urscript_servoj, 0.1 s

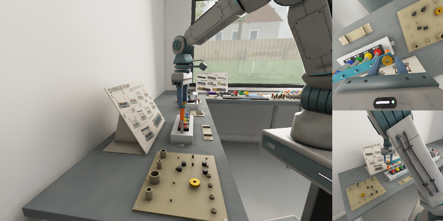R joints -15 34 -60 101 33 65 162, 492 -229 196, 0 1 -100, 61 79 1, 42. Torso joints 491. Camera 679 421 338, -17 -95 -26, -98 18 -1
servoj([-0.2597, 0.5994, -1.0416, 1.7646, 0.5758, 1.1280, 2.8302])
rq_move(158)
set_torso([0.491])

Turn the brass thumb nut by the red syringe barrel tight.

servoj([-0.2415, 0.5896, -1.0140, 1.7625, 0.5580, 1.1190, 2.7392])
